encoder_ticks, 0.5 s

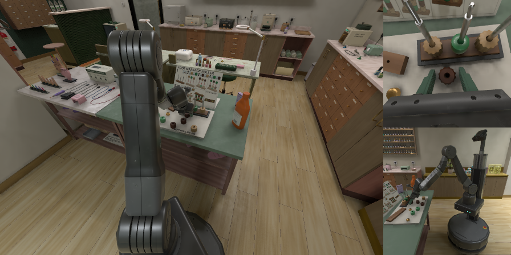R joints 31 41 90 -28 23 -135, 531 -398 35, 30 -39 -87, -79 -61 0, 49. Torso joints 236. Base. Head -32 43. Camera -98 -45 594, 62 -38 -68, -52 -85 0
2401,2520,3073,1729,2306,508,49,236,0,0,2048,1689,2537

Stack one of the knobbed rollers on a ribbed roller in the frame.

2402,2520,3074,1731,2306,506,0,236,0,0,2048,1691,2538
